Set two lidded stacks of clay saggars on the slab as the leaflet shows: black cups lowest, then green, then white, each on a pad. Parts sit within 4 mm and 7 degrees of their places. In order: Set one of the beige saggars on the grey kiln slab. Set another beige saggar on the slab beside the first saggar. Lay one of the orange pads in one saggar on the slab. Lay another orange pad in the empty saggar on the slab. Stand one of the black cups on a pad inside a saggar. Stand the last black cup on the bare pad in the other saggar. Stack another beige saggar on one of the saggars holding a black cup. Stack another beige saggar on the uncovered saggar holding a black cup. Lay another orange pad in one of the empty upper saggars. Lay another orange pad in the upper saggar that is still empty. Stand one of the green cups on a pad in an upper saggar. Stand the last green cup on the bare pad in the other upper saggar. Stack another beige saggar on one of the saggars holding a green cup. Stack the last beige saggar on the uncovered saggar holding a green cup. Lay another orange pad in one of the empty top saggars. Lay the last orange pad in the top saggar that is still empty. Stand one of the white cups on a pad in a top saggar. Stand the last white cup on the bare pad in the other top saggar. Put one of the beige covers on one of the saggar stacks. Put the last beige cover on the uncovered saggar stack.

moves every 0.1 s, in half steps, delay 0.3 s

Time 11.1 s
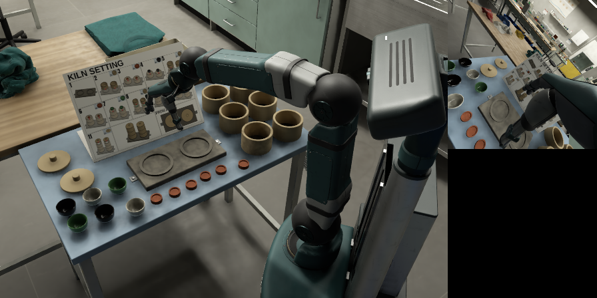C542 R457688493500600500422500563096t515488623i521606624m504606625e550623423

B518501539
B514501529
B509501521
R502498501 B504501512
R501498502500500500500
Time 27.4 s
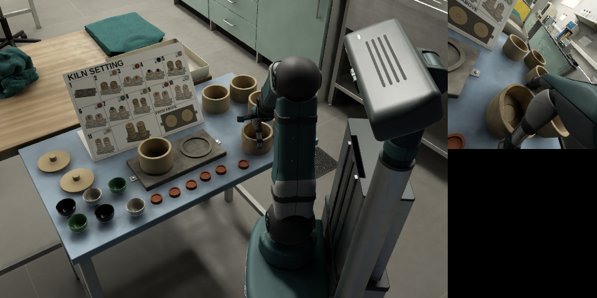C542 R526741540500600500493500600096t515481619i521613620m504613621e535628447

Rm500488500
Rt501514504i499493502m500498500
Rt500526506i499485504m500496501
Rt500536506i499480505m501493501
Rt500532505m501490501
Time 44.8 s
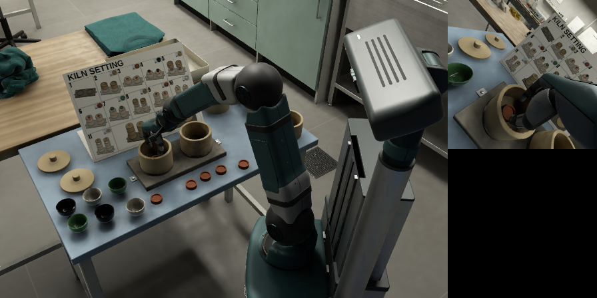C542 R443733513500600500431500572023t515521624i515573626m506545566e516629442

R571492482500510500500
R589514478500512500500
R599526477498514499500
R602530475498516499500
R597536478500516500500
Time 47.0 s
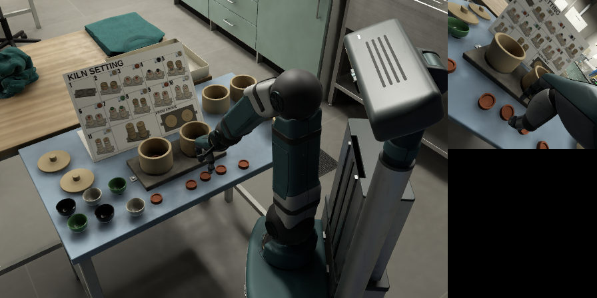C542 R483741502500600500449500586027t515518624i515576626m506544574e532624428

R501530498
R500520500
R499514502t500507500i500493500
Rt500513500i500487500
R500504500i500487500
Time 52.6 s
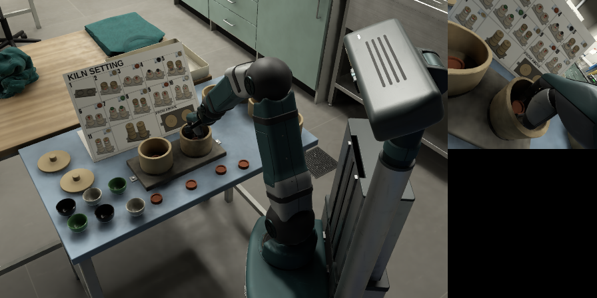C542 R475742534500600500454500589020t514523624i515572626m507545564e521630451

hold
Ri500501499
Rt500497500
R502498501
R500494500i499504500
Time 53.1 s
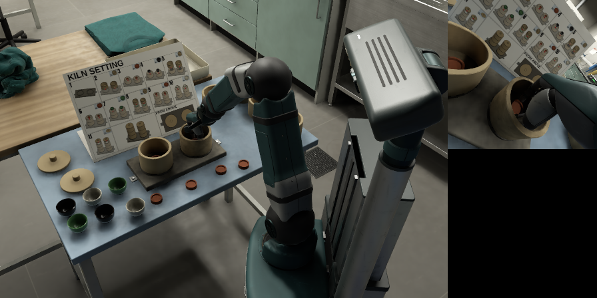C542 R475742534500600500454500589020t514523624i515571626m507545564e521630451

R500488500
R500480500t500496500i499505501
R500476500
R500468500
R500450500t500499500i500499500
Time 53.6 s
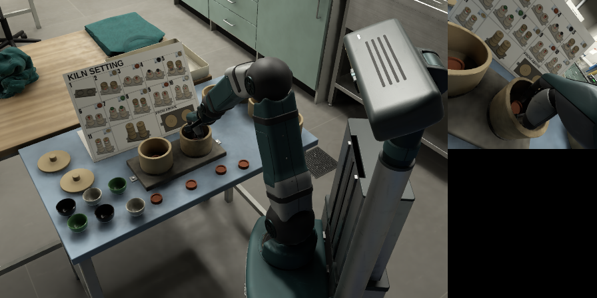C542 R475741534500600500454500589019t514523624i515570625m507545564e521630450

R499432498t501491500i501509500m500499503
R494422492t501486500i501514500m500499505
R482426481500496500500i501513500m500500506
R467444462500490500500m500500506
R451468442500484500500m500499505
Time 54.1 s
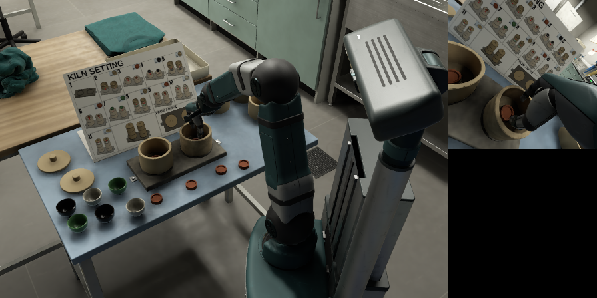C542 R475730534500600500454500589026t514519624i514575626m507545565e524628444

R437490425500478500500
R427504415498476499500
R422508411498474499500
R421510409500474500500t500501500
R421508409499472502500
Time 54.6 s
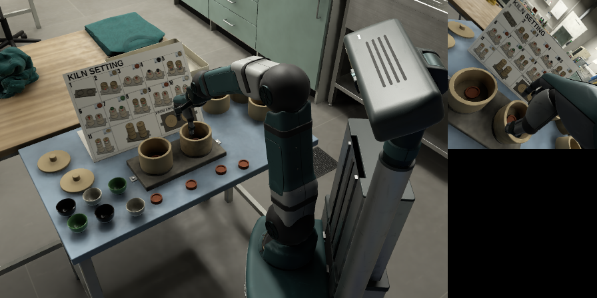C542 R465718522500600501445499583045t515506624i515587626m507543573e528625434

R421508407499472502500
R419508406498472499500
R419508406498472499500
R419508406498474501500
R420508404499474502500
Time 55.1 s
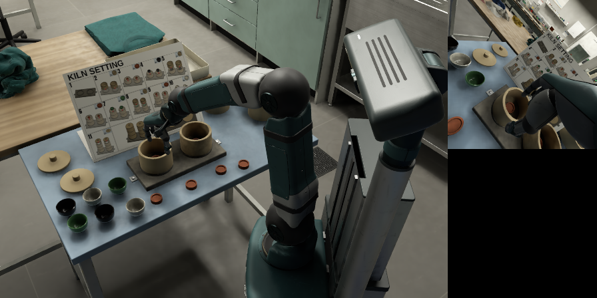C542 R447720500500600501427500568044t515506624i515587626m507543574e527624430

R420510404499474502500
R421512407499474502500
R424514412499476502500
R434522421500478500500
R450538437498484499500
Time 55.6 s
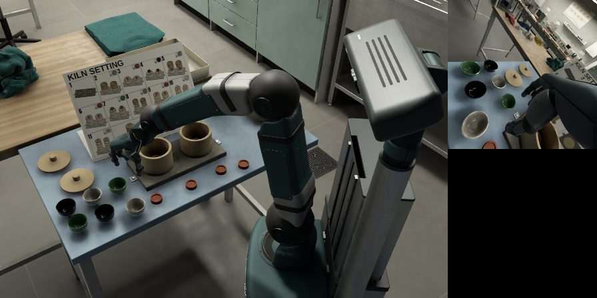C542 R427722477500600500412500548044t515506624i515587626m507543574e521625429

R466550458498490501500
R481550476
R493542488
R497530495
R499516498
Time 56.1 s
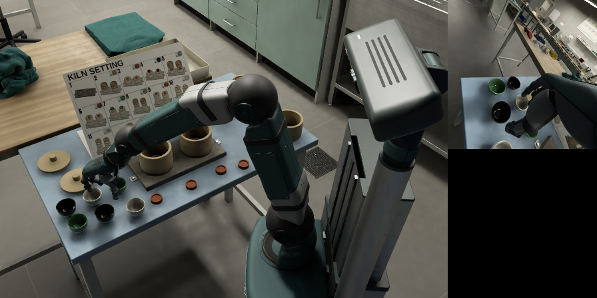C542 R414728461501600500406500534044t515506624i515587626m507543574e511628430

R500506500
hold
hold
R500500500
hold
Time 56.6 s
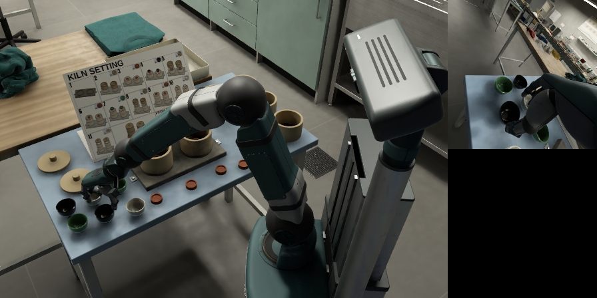C542 R412736459500600500406500533044t515506624i515587626m507543574e507630431

hold
R499510502
R499520502
R499532502
R499536502
R500532500
R500520500t500506500i500495500
R502510501t500512500i500489500
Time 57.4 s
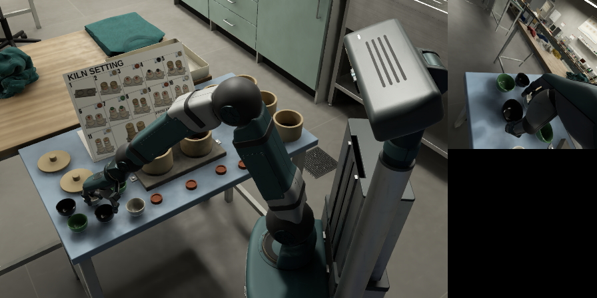C542 R412741459500600500406500533044t515506624i515587626m507543574e504631432

R502506501i500489500
R500502500t500510500i500489500
Rt501500500i500497500
Rt501505499i501493499m500500498
Rt501511498i501488498m500500497
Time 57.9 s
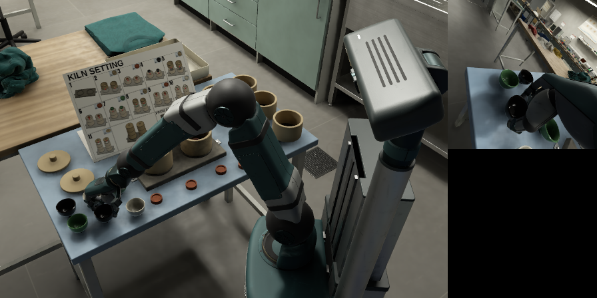C542 R412745459500600500406500533033t515514624i515581626m507543574e501632433

Rt500513498m500500497
Rt500515498i501486498m500500497
Rm500500497
R500496500m500500497
R500492500m500500497
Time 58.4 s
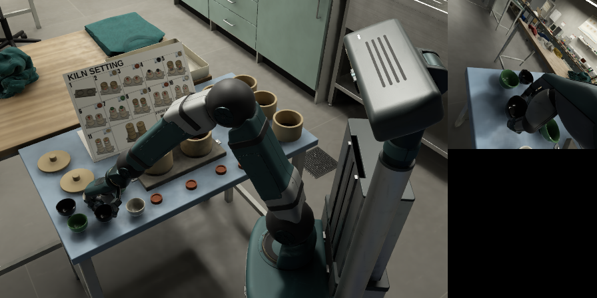C542 R412745459500600500406500533032t515514624i515579625m507543571e501632433

R500486500
R501478502m500500497
R502460507500500500500
R507444512501502498500
R519432532500508500500m500501498
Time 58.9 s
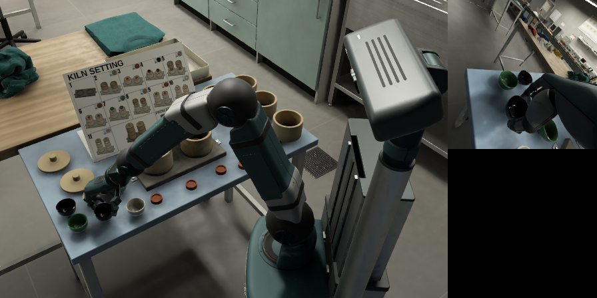C542 R412743459500600500406500533032t515514624i515579625m507543567e502632432

R530430551500514500500
R541438571500518500500
R548448583500520500500
R553454590501522498500
R554456593501522498500
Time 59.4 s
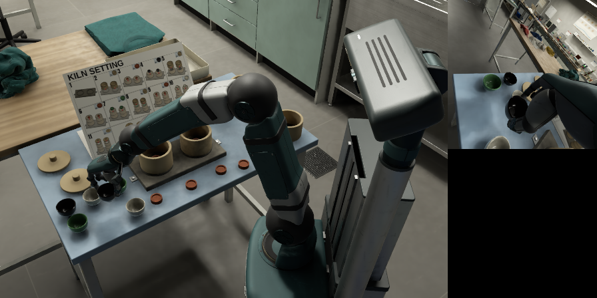C542 R416728467500600500408500539033t515514624i515579625m507544564e512628431

R554456593500524500500
R554456593500524500500
R553458590500522500500
R550462586502520499500
R546470578502518499500
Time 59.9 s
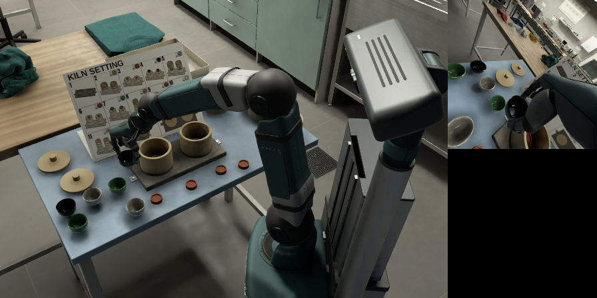C542 R429716489500600499418500557033t515514624i515579625m507544563e521626431

R540480568500516500500
R533504554500512500500
R526526542500508500500
R516538525500504500500
R507538512500502500500
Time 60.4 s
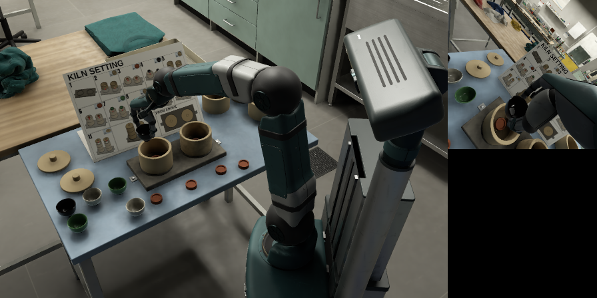C542 R440708508500600500429500570033t515514624i515579625m507544563e523625433

R503530505
R503520503
R502508501
hold
hold
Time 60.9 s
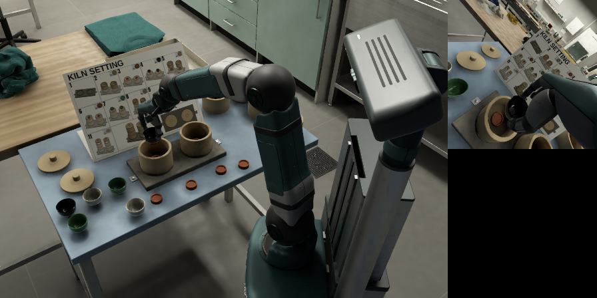C542 R443717513500600500431500572033t515514624i515579625m507544563e521626437

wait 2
R500508500
R501520498
R501536498
R501548498
R500552500
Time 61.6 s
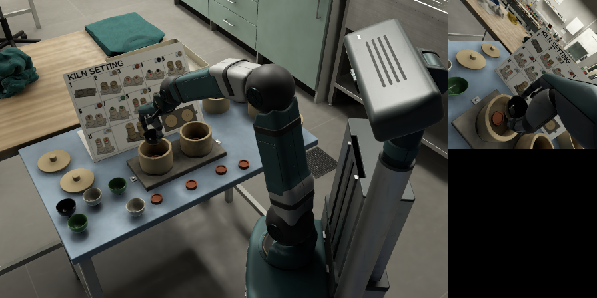C542 R443718513500600500431500572033t515514624i515579625m507544563e521627437

R500546500
R502538501
R502530501
R500520500
R500514500
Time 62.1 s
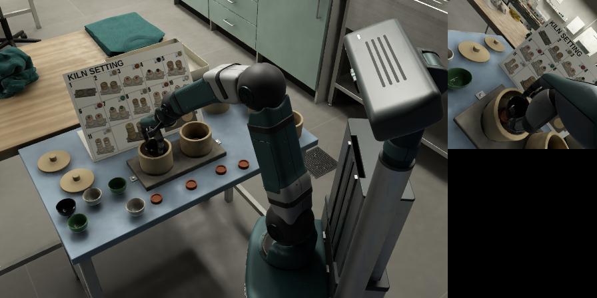C542 R443729512500600500431500572033t515514624i515579625m507544563e517628441

hold
R500504500
R500502500500500500500
hold
Rt500510499i501490499m500501499
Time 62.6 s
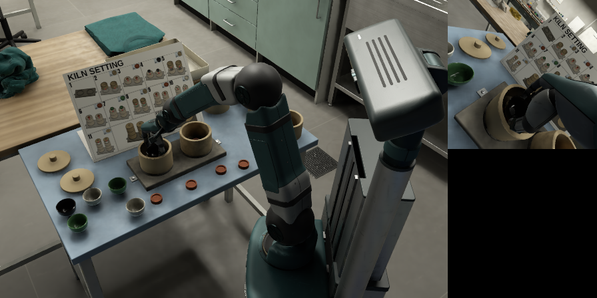C542 R443734512500600500431500572033t515514624i515579625m507544563e515629443

Rt500503500i500497500m500501500
R500500500t500499500i500501500m500499500
R500498500t500498500i500502500m500499501
R500496500
R500492500
R500488500
R500484500
R500480500t500499500
R500480500t501500500m500500501
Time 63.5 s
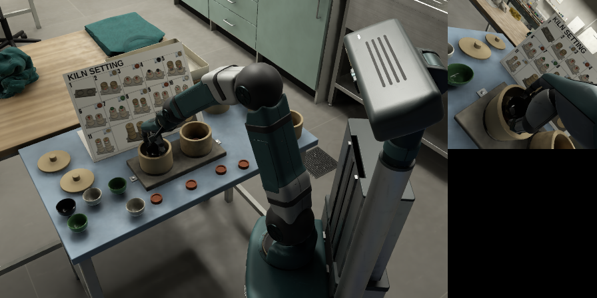C542 R443733512500600500431500572035t514512624i514581625m507544564e515629443

R498476499t500495500i500506500m500499505
R494462498500498500500t501495500m500500506
R489446493m500500506
R478446482500494500500m500500506
R461458469500488500500i501501500
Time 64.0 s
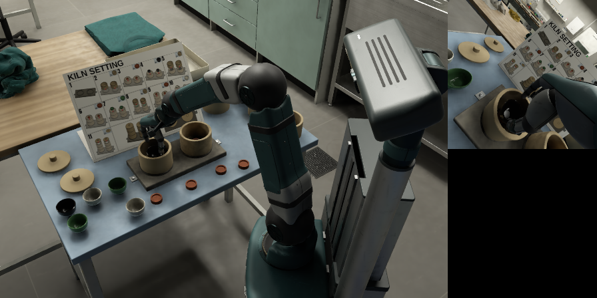C542 R443728512500600500431500572039t515510624i514584626m507543566e517628441

R440480453500484500500
R425496441500480500500
R415508432500478500500
R411510429500478500500
R412512427500478500500
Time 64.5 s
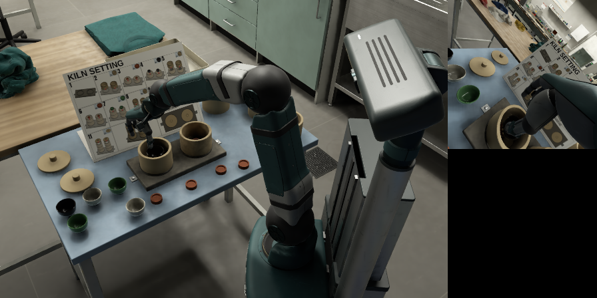C542 R433718505500600500424500565044t515506624i515587625m507543573e519627437

R412510427499478502500m500500501
R412510427499480502500
R412510427499480502500
R412510427500482500500
R413512429500482500500
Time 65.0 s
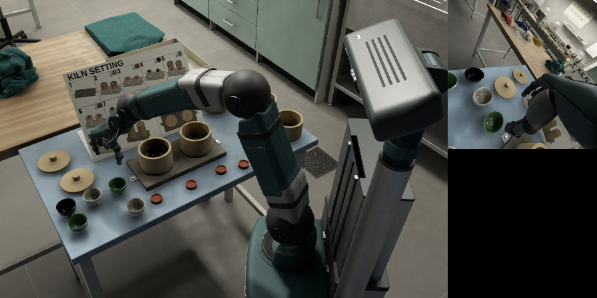C542 R411720488500600500413500549044t515506624i515588625m507543574e509630437

R418518433499484502500
R429526440499486502500
R448536455499490502500
R464548470500494500500
R482548483500496500500
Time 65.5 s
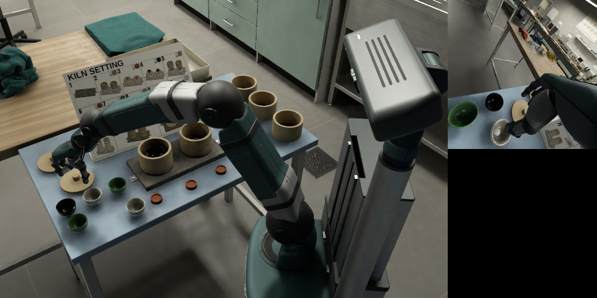C542 R392723472500600500406500535044t515506624i515588625m507543574e496636436

R490540491
R497528495
R501518498
R502508501
hold
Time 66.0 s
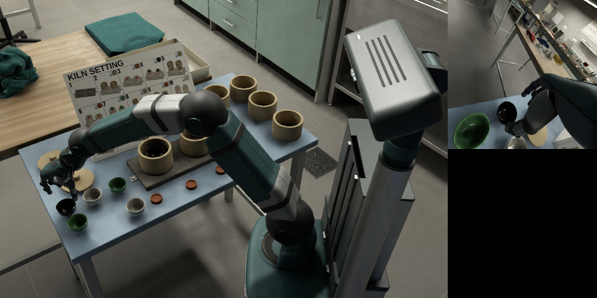C542 R383735465500600500405500530044t515506624i515588625m507543574e487641436

hold
R500500500
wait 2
R500510500
R498520499
R498532499
R500538500
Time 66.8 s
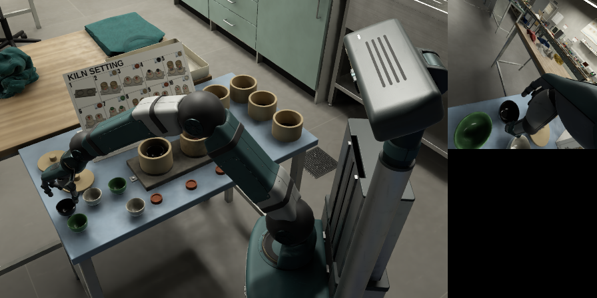C542 R383736465500600500405500530044t515506624i515588625m507543574e486642436

R500532500
R500520500t500507500i500494500
R500510500t500513500i500488500
Ri500488500
Rt500510500i500488500
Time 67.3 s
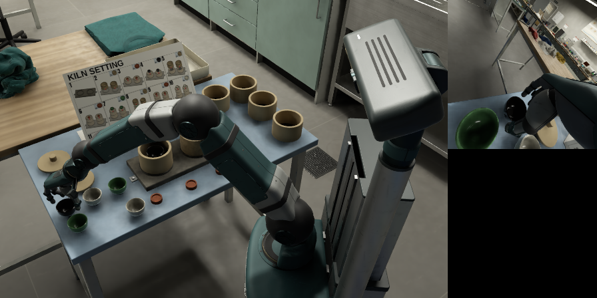C542 R383744465500600500405500530044t515506624i515588625m507543574e483644437

R500500500t500501500i500498500
Rt501506500i501493499m500500498
Rt501511499i501489498m500500497
Rt501512498i501488498
Rt501515498i501487498m500500497
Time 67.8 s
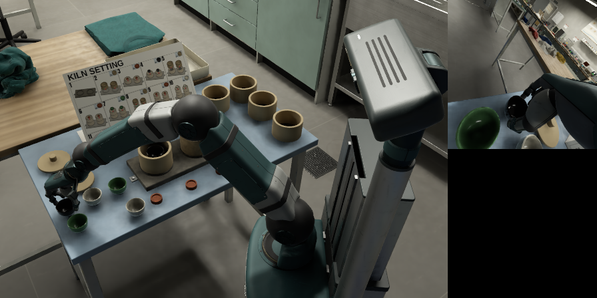C542 R383745465500600500405500530033t515513625i515579626m507543574e483645438

Ri501487498m500500497
R500496500m500500497
R500492500m500500497
R500486500
R500476500m500500497
R502456501
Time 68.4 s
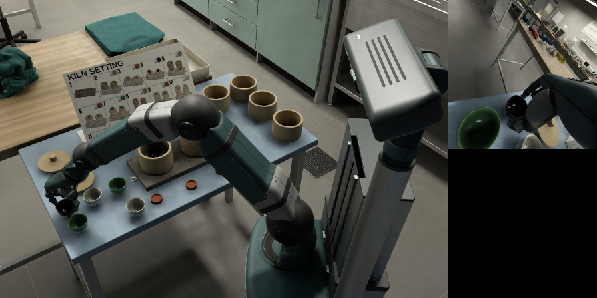C542 R383745465500600500405500530031t515514624i515578625m507543569e483645437

R507436504500502500500m500500497
R521428516500504500500
R537432531500508500500
R560446547500512500500m500501498
R579460560500516500500
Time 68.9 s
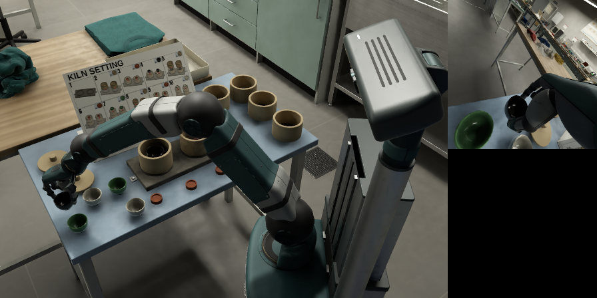C542 R383736465500600500405500530031t515514624i515578625m507543565e486642436

R590472567500518500500
R591478570500520500500
R591478572501520498500
R591478572501520498500
R593478572501522498500
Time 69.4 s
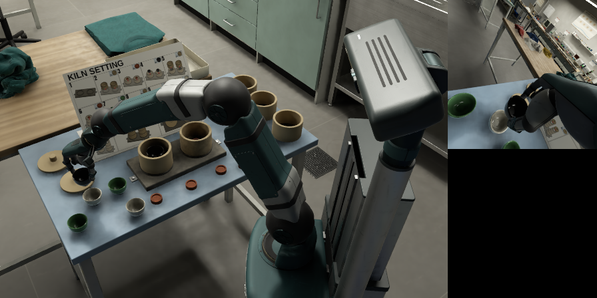C542 R399723477499600500409499541032t515514624i515578625m507544563e501633436

R593476572501522498500
R592476574501522498500
R594478574501524498500
R594478574500524500500
R594476574500524500500
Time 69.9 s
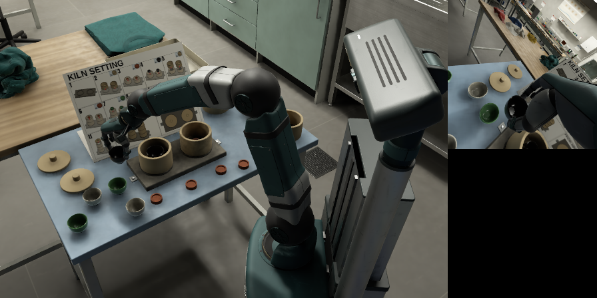C542 R423717495499600500418500557032t515514624i515578625m507544563e515628436

R594476574501524498500
R596478575501526498500
R595478573500526500500
R593478572500524500500
R587482569501522498500
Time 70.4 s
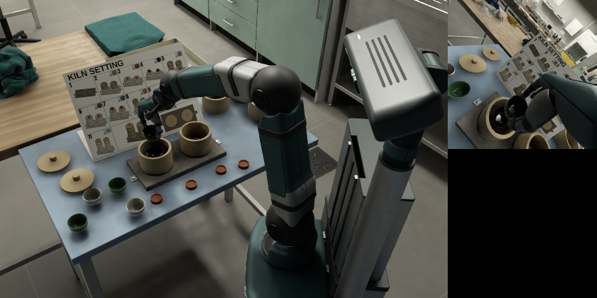C542 R446711512500600500432500573032t515514624i515578625m507544563e524625434

R579492560501520498500
R564514548500516500500
R546532537502512501500
R529544522
R516542510501502498500
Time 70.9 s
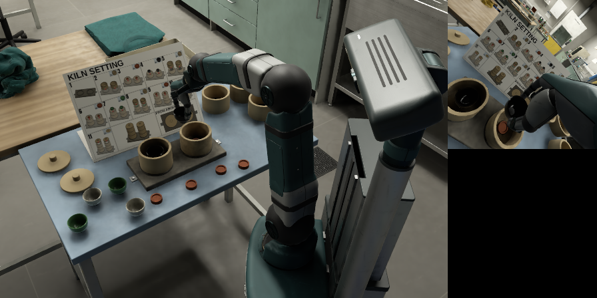C542 R467707529500600500449500586032t515514624i515578625m507544563e528625435

R507532504
R503520503
hold
hold
hold
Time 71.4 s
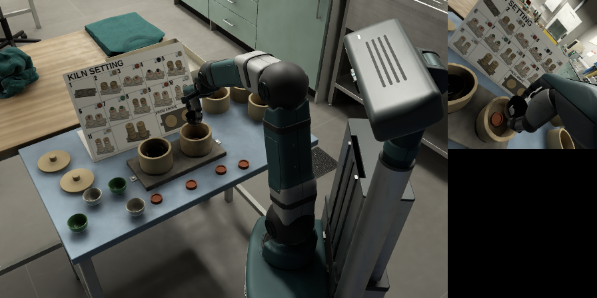C542 R474715534500600500454500589032t515514624i515578625m507544563e527626439

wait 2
R500508500500502500500
R501520498
R501536498
R501548498500500500500
R500552500
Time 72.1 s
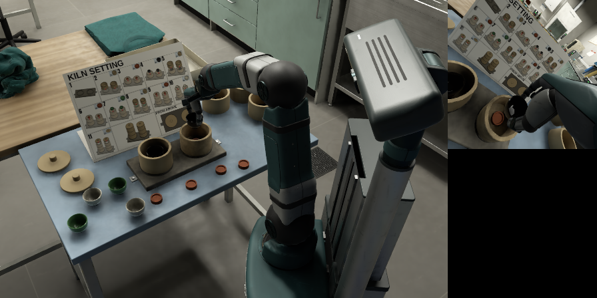C542 R474718534500600500454500589032t515514624i515578625m507544563e527626440

R500546500
R500536500
R500530500
R500522500
R500514500
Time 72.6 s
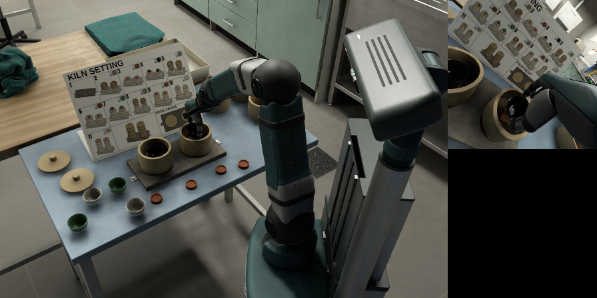C542 R474729534500600500454500589032t515514624i515578625m507544563e525628444

R500508500
hold
hold
hold
R500498500t500507499i500494499
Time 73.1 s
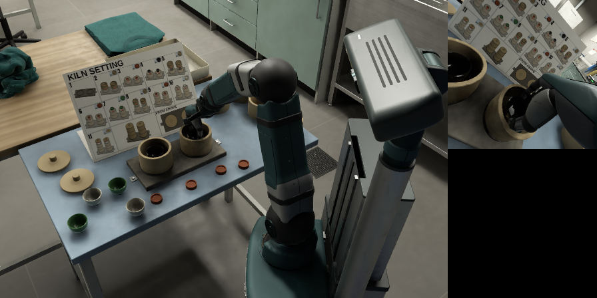C542 R474734534500600500454500589032t515514624i515578625m507544563e523629447

Rt501500500i500499500
R500496500t500498500i500502500
R500494500t500497500i500503500
R500490500
R502488501i500502500
R502486501
R500484500t501500500m500499504
R500482500t500501500m500499507
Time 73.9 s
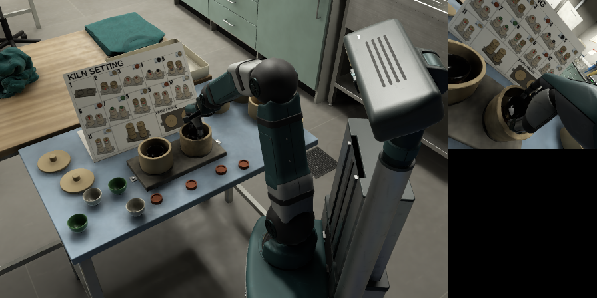C542 R474733534500600500454500589036t515512624i515580625m507544563e523628446

R500478500m500498507
R500474500m500500506
R500470500m500501505
R500476500
R500484500
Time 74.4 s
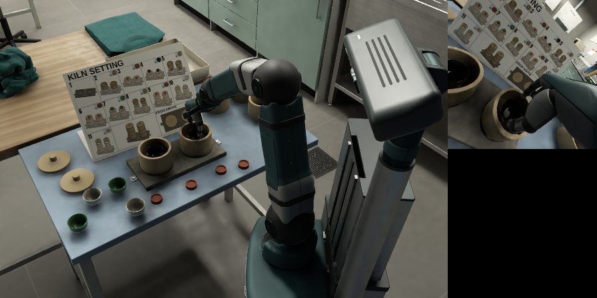C542 R474728534500600500454500589035t515512624i515581625m507543569e525628444

R500492500
hold
hold
hold
Rt500499501i500503500m499500502
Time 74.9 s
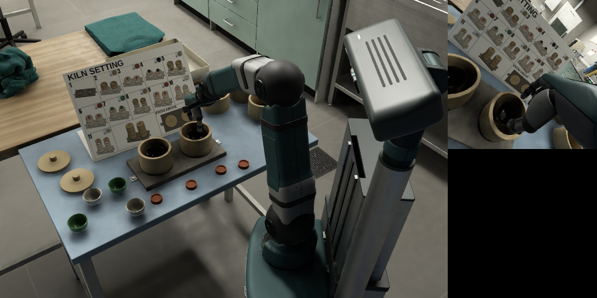C542 R474723534500600500454500589035t515512624i515581625m507544574e526627442

Rt500487501i501516498m499504511
Rt498471496i503533491m498526535
Rt499462488i505542484m498564538
Rt502466484i505531486m499579523
Rt501477484i504520488m500560503
Rt501489491i502508494m500529494
Rt500495495m500512495
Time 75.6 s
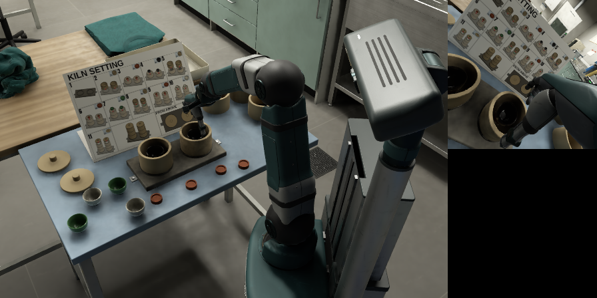C542 R474723534500600500454500589096t514481620i519617615m504581614e526627442

Rt500498498
R500496500t500507506i500489510m500491509
R499488502t500512509i500488510m500489509
R503472505t500511509i500488509m500488509
R509456513500502500500t500509506i500493505
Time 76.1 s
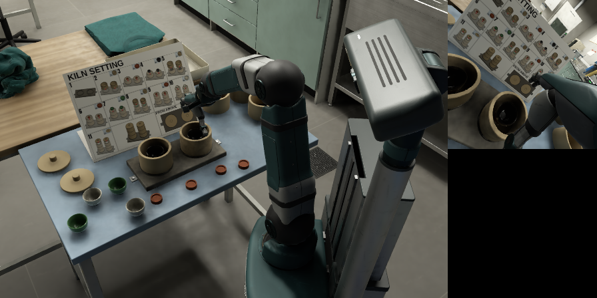C542 R474723534500600500454500589096t516464607i521629607m504629609e526627442

R518454527500506500500i500495503m500495503
R531462547500510500500t500504502i500496503
R542480567500514500500t500502502i500499501m500501500
R548494583500516500500t500496498i500496502m500499501
R549504596500516500500i500499501
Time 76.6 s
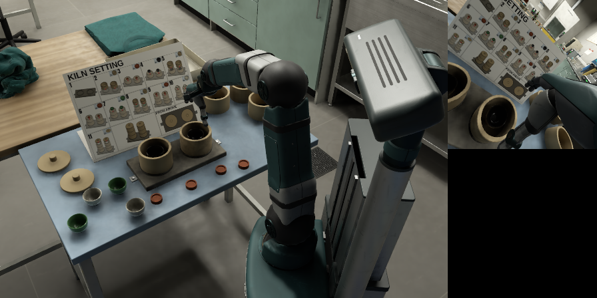C542 R477715538500600500457500590096t515478618i521615619m504615620e527626440

R545508603500516500500t500502500m500499500
R538506605502512501500t500505502i500497501m500499500
R528506605502510501500t500503501i500500499
R519506606502508501500t500501500i500498500
R511508608502506501500t500504501i500497501m500497501
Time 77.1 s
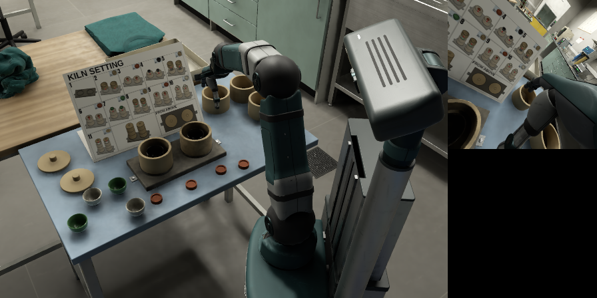C542 R488714561500600499470501595096t515478618i521613620m504614621e526631453

R503510604502504501500t500509503i500493503m500496501
R498516595t500509503m500496501
R495528575502502501500t500496499i500505499m500502500
R494544554t500494499
R498548532i500506497
